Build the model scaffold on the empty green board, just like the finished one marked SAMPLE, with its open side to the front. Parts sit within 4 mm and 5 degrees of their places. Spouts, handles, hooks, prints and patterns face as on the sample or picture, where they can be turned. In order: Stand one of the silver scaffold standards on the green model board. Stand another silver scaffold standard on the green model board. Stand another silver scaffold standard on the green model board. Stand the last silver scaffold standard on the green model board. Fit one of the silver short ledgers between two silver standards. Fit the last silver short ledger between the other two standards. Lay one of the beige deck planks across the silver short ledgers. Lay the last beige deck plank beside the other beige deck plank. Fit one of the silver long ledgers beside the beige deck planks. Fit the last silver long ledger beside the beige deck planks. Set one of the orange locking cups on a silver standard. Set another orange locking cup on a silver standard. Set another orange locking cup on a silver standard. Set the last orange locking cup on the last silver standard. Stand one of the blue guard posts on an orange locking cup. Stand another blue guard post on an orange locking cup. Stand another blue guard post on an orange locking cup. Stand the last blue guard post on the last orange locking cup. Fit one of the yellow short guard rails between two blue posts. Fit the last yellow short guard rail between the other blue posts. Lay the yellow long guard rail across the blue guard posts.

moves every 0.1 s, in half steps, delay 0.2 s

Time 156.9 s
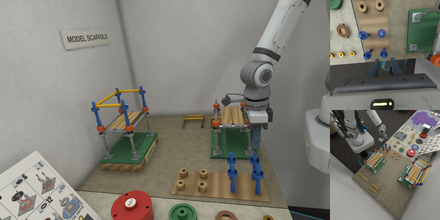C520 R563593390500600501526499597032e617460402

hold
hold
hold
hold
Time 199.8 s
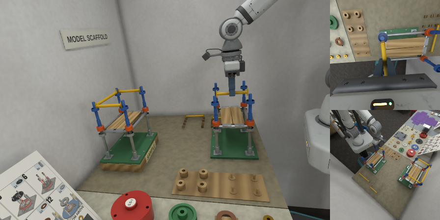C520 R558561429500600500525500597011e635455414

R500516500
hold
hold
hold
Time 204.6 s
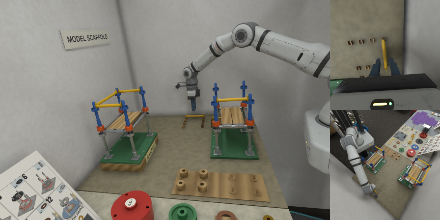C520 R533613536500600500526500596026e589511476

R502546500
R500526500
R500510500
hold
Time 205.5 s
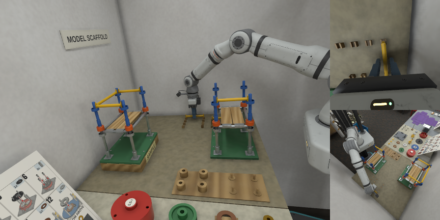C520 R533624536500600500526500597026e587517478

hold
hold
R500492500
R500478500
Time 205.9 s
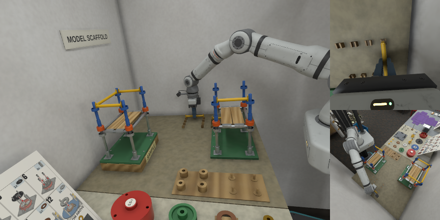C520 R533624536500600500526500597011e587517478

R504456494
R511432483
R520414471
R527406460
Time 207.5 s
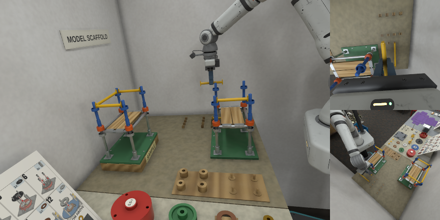C520 R556564500500600501526499597011e616467444

R549452426
R547478429
R538502441
R525518460
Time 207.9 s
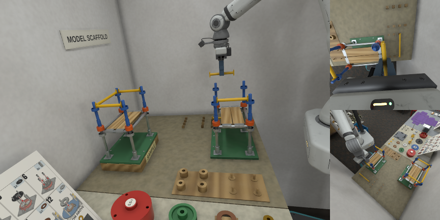C520 R566552485500600501526499597011e629458430

R513520481
R503514492
R500504498
hold
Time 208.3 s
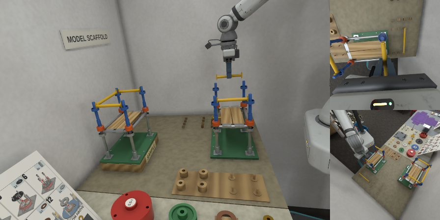C520 R571555478500600500526500597011e635456424

hold
hold
R500500500
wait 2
R500510498
R500520498
R498530498
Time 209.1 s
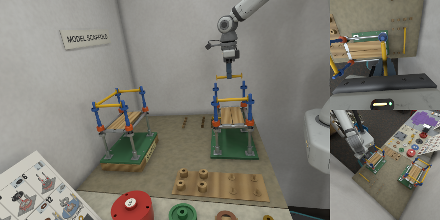C520 R571556478500600500526500597011e635456424

R498532500
R500534500
R502532500
R502526500
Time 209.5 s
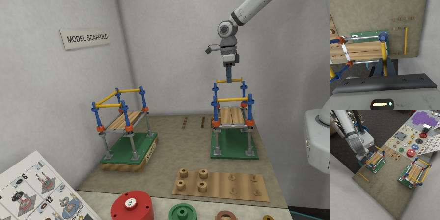C520 R570561477500600500526500597011e632457426

R500516500
hold
hold
R500502500500498500510
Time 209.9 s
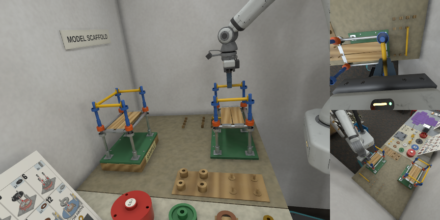C520 R570567477500600500526500597011e630457428

R500502500500498500507
hold
hold
R500496500
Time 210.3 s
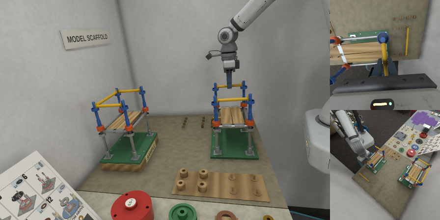C520 R570567477500600500525500597018e630457428

R500484500
R500470502
R503460514
R508458530500502500508
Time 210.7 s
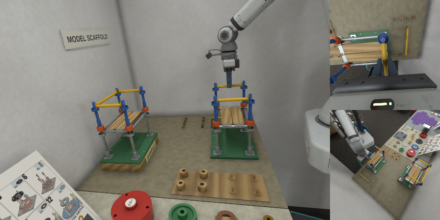C520 R570565477500600500525500597018e631457428

R514474553
R517498573
R518534581
R518562581
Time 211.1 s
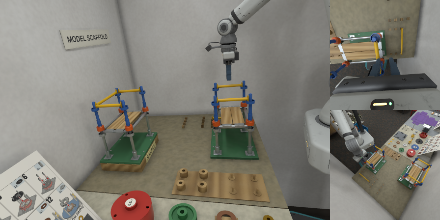C520 R572558485500600500526500597026e633457428

R517582569500500500500
R514592557
R511598549
R509600545
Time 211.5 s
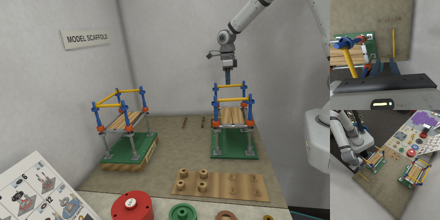C520 R576572501500600500526500597026e627461440

R509602541
R508602533
R506596524
R503584516
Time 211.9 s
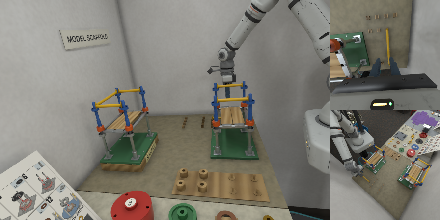C520 R578593510500600500526500597026e619470454

R503562508
R502542502
R502524500
R500512500
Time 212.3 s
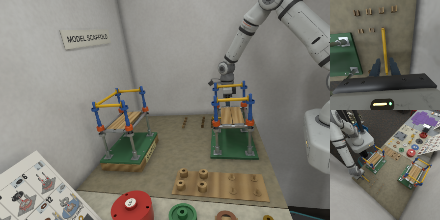C520 R579609513500600500526500597026e613479464

R500504500
hold
hold
R500500500
hold
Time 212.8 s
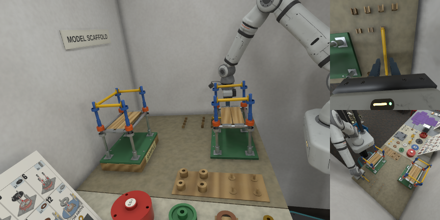C520 R579612513500600500526500597026e612480466

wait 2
R502514500
R502532500
R502550500
R500556500
R500544500
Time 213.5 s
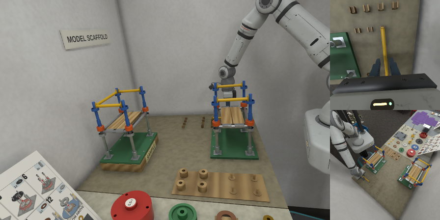C520 R579615513500600500526500597026e611482468

R500526500
R500512500
hold
hold
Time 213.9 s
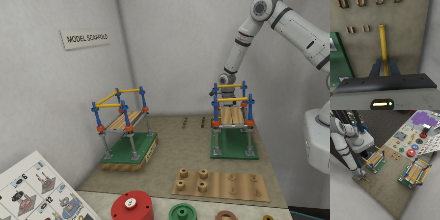C520 R579624513500600500526500597026e608488472

R500498500500500500474
hold
hold
hold
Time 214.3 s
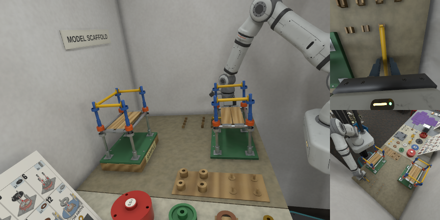C520 R579625513500600500526500597021e608488472

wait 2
R500498500
R500484500500502500500
R500464500500504500500
R500438498500514500500
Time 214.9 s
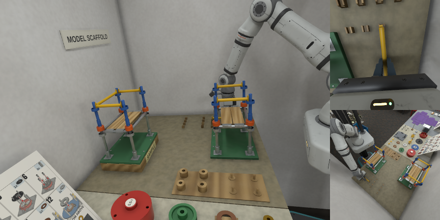C520 R579625513500600500526500597011e608488472

R500418498500524500500
R498402496500532500500
R495394492498536500500
R491392487498538500500
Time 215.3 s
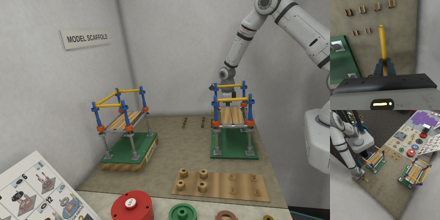C520 R579613513500600500535500594011e612481467

R489394483500538500500
R488398479500538500500
R486400477500540500500
R482404473500540500500
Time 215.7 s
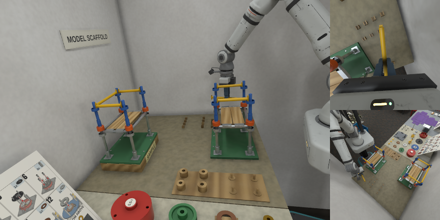C520 R577591511500600500559500581011e619470455

R480408465498540500500
R477414460498540500500
R473416456500540500500
R470422450500540498500
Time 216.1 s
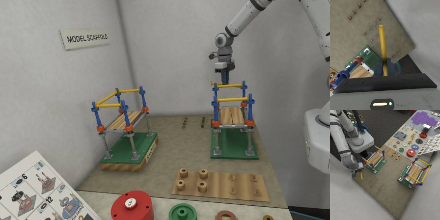C520 R574570505500600500580500561011e624463444

R468428442500540500500
R463436434498538500500
R461446425498538500500
R458460417500540500500
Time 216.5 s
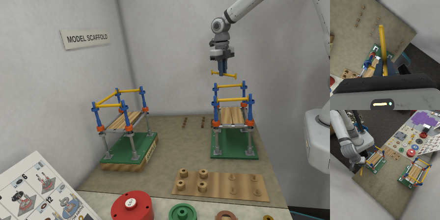C520 R568554494500600501594500535011e628459434

R456474411500540500500
R453492405498540500500
R451512405498540500500
R456532419500536502500
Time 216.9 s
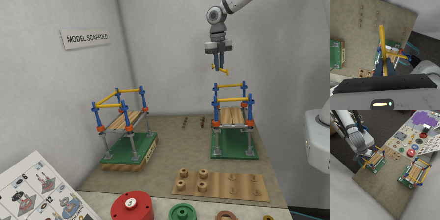C520 R559545477500600501600500507011e630457426

R465542436500530502500
R479544459498520500500
R488536479498514500500
R495522492
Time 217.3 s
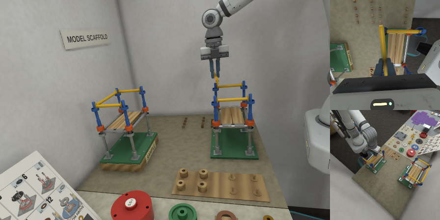C520 R550550460500600501598500481011e627457422

R500510498500504500500
R500504500
hold
hold
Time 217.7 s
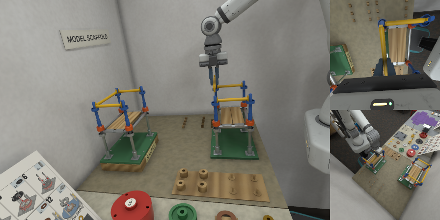C520 R548555457500600500597500475011e625458423

hold
hold
R502510502
R504520502
R504528500
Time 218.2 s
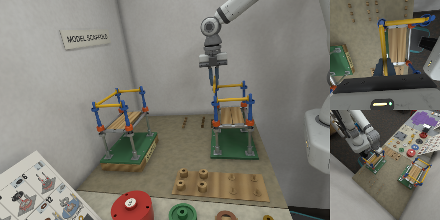C520 R548556457500600500597500475011e625458423

R502530500
R500532500
R500532500
R500526500
